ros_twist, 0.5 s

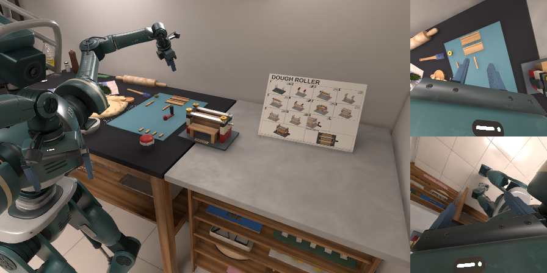R 199 -121 1133, 0 0 -100, -84 -54 1, 110. L 225 737 1170, 7 46 -88, 67 -68 -30, 42. Base. Camera 637 -556 1573, -15 84 -52, 98 18 0

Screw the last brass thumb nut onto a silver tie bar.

right_twist: {linear: {x: 0.000, y: 0.000, z: 0.000}, angular: {x: 0.00, y: 0.00, z: 0.00}}
right_gripper: {position: 0.110}
left_twist: {linear: {x: -0.155, y: 0.136, z: 0.001}, angular: {x: 0.19, y: -0.38, z: 0.56}}
left_gripper: {position: 0.042}
cmd_vel: {linear: {x: 0.000, y: 0.000}, angular: {z: 0.000}}
